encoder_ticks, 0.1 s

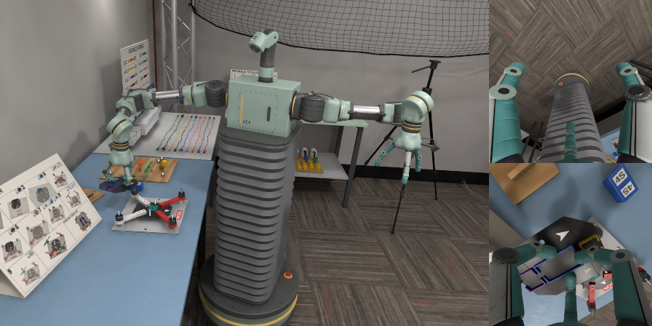R joints 67 70 -75 102 -135 107 58, 432 -445 119, -2 -6 -100, -50 86 -4, 35, tips 0 -31 132, 13 7 132, -25 15 132. L joints 93 110 -71 114 -138 143 -43, 204 578 304, 0 0 -100, 99 15 0, 142, tips 0 82 147, 71 -41 147, -71 -41 147. Torso joints 411. Base. Camera 1485 420 810, -87 -29 -41, -34 94 6
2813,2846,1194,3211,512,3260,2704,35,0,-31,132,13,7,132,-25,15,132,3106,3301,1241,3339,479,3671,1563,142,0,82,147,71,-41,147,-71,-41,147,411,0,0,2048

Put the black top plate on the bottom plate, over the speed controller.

2764,2800,1250,3257,506,3287,3041,19,0,-27,131,13,8,132,-20,9,128,3106,3301,1241,3339,479,3671,1563,142,0,82,147,71,-41,147,-71,-41,147,411,0,0,2048
